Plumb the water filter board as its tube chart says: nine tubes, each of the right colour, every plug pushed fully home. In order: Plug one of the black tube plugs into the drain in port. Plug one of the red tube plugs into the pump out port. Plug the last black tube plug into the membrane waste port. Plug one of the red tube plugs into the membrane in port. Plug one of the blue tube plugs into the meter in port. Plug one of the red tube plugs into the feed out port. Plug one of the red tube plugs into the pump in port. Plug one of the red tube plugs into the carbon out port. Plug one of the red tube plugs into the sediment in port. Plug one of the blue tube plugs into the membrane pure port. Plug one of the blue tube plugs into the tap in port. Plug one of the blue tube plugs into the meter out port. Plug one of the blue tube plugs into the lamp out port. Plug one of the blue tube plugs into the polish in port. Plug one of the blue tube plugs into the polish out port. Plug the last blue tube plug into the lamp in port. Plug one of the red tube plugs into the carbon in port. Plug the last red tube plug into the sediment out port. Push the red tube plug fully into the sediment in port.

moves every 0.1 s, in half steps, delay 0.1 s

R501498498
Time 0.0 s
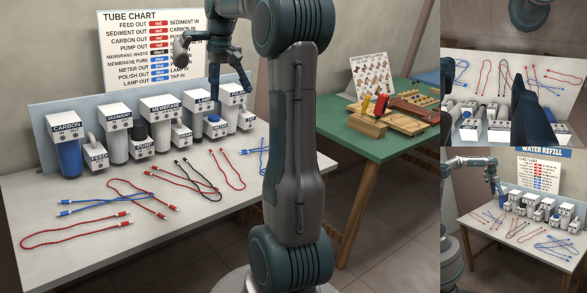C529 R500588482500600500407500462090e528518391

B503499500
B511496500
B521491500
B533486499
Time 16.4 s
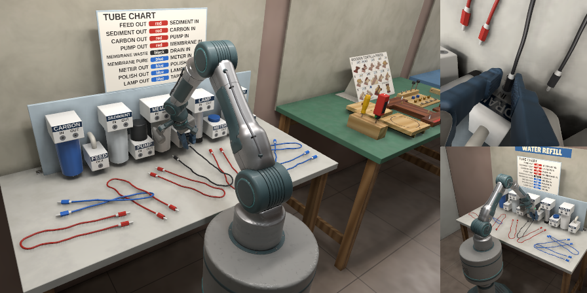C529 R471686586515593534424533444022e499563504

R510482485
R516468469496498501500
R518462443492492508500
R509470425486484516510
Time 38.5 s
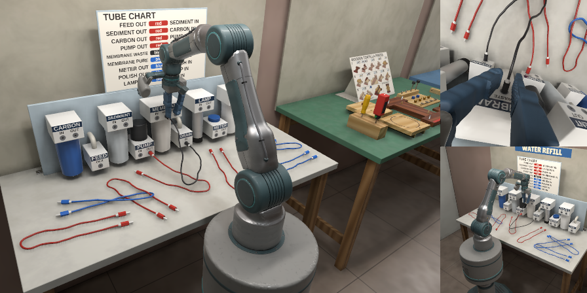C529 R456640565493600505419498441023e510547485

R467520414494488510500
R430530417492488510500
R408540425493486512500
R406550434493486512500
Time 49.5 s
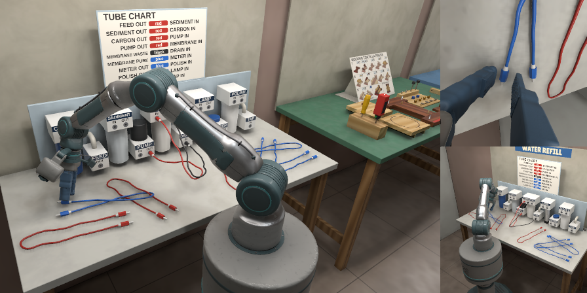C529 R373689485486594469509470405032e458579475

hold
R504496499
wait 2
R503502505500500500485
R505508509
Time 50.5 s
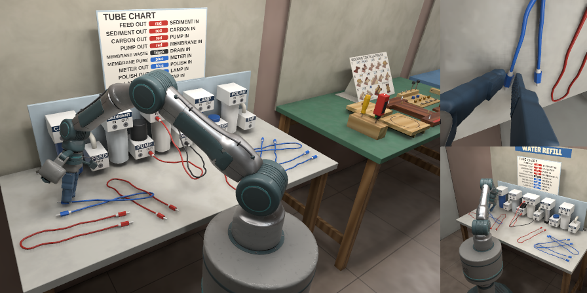C529 R373693487486594469508470405017e458581477

R503514497
R504512499
hold
R502502499
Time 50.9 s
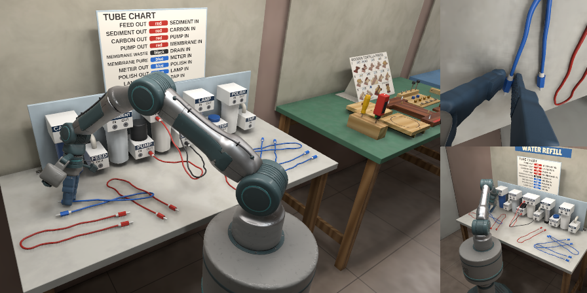C529 R373695487486594469509470405016e457583477

hold
hold
R502502499500500500492
hold
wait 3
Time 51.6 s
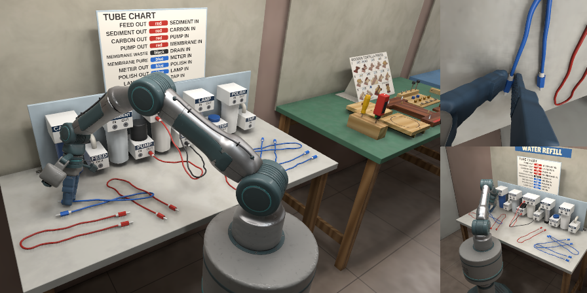C529 R373695487486594469508470405013e457583477

hold
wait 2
R502478499
R504448501
R512408505501504502500
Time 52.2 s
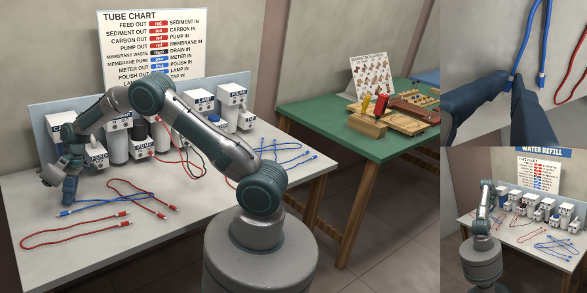C529 R373695487486594469508470405012e457583477

R522382511502506501500
R527370516502508499500
R527368518502508499500
R528370519499510498500
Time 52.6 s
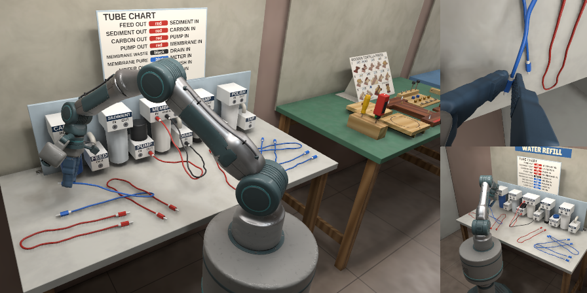C529 R376674489484594471505471404012e465570475

R530370521502510499500
R533372522502510499500
R532370520502510499500
R533370522502512499500
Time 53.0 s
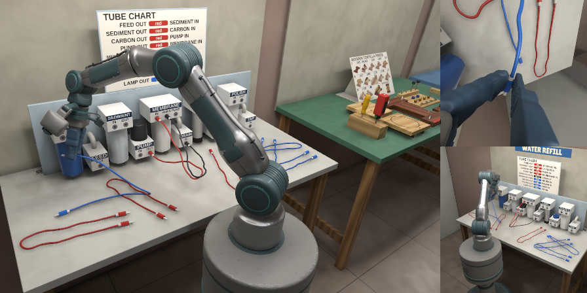C529 R381651493482595473499472404012e476559472

R531372523502512499500
R533372522502510499500
R532372520502510499500
R533370522502510499500
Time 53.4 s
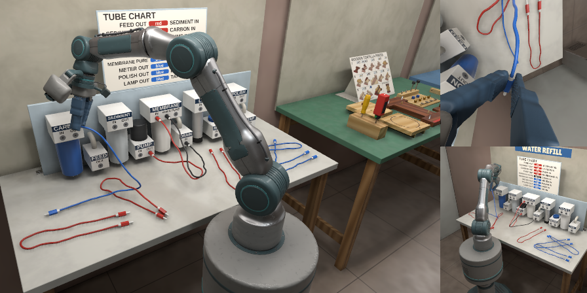C529 R388622498479595476490474404012e485552470

R533370522501510498500
R533372522501510498500
R537374521502512499500
R545378523502514499500
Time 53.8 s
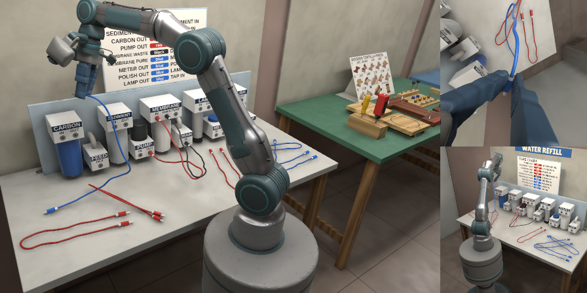C529 R393600503478595478484475405012e490550470

R556384524504516499500
R567398528504516499500
R580410528504518499500
R593428529504520499500
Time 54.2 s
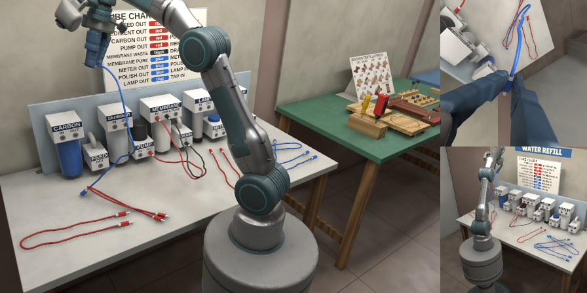C529 R404574509476596484473477407012e494548472

R601444529503524497500
R613462528505526497500
R622478530505526497500
R628494530505526497500
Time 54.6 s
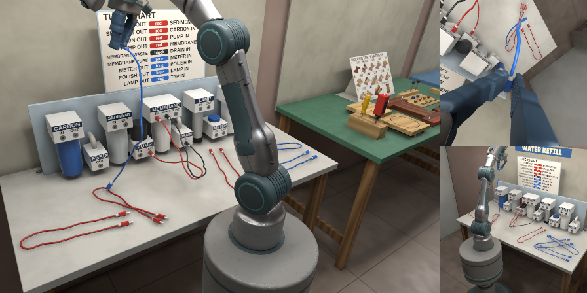C529 R424562515475596490458479412012e506542468

R630504529505526497500
R630512529507526496500
R631516527507526496500
R631518527505528495500
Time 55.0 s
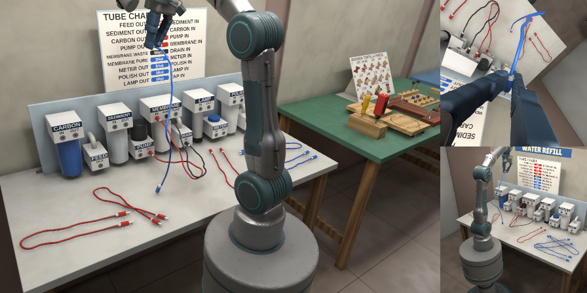C529 R449563522474597498442483420012e524536458

R631518527505528495500
R629516527505526495500
R631516527505526495500
R631518527504528493500
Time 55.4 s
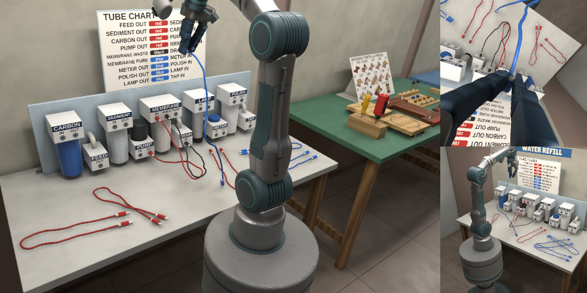C529 R476567528476597505428486432012e535534446

R629518527504528493500
R629516527504526493500
R632516529504526493500
R632518529504526493500
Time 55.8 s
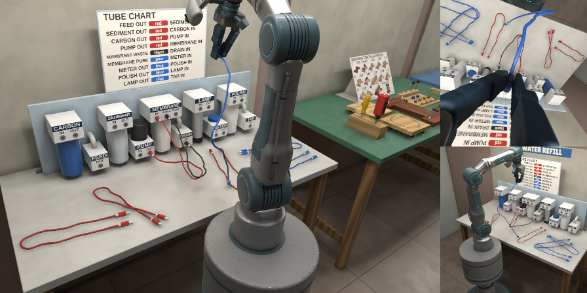C529 R502570534480597511416489447012e538534439

R629520527504528493500
R629520527504528491500
R628522528502526491500
R620530532502522491500
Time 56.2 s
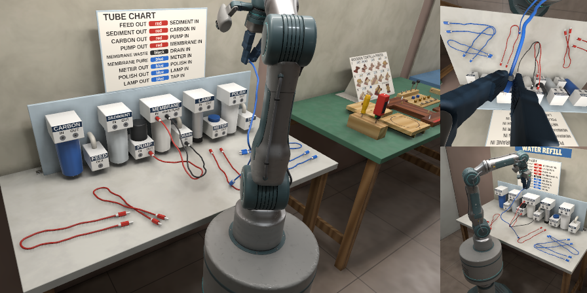C529 R524574539485598516408492461012e537534437

R611542535504520491500
R593556539503516489500
R575568540503512487500
R549584545503506487500
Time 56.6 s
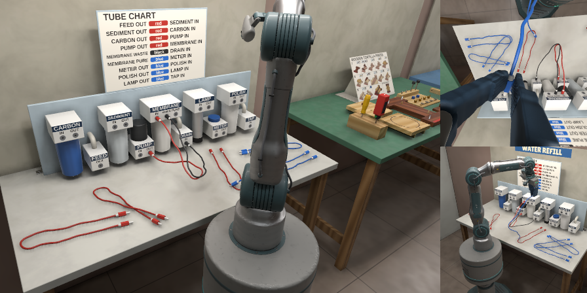C529 R550583547493598520403498477012e537534443

R526594545503500487500
R502604545503492487500
R481612544503488487500
R462614543505484486500
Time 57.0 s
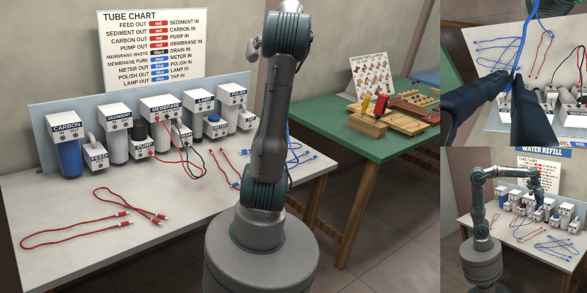C529 R557602556502598520403507477012e538534450

R451614542505482486500
R445612542503480489500
R443612542503480489500
R445612542506480490500
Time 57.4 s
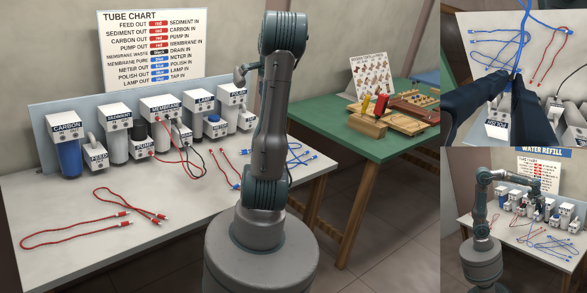C529 R549625565509597523407516467012e538535460

R445612542506480490500
R443612542506480490500
R442612545506480490500
R442612545506480490500
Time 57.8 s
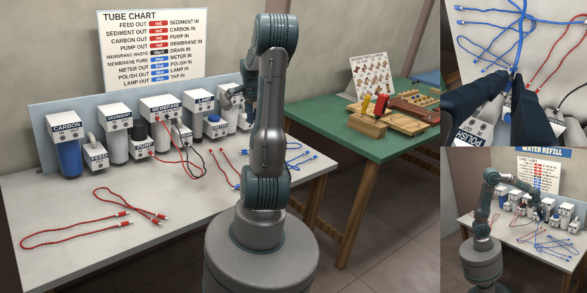C529 R539645572512596526413523457012e535539474

R442610547506482490500
R441606551506484492500
R439600558505486495500
R436586571
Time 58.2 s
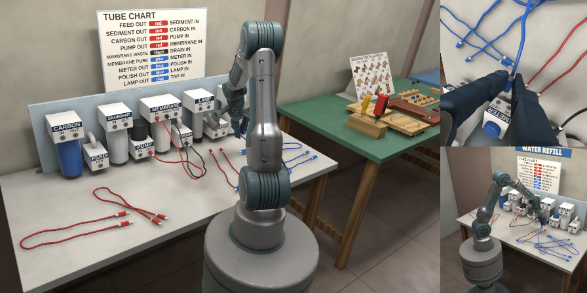C529 R528668582516594530421530447012e529547492

R437570581
R445546575
R459524555
R475506530
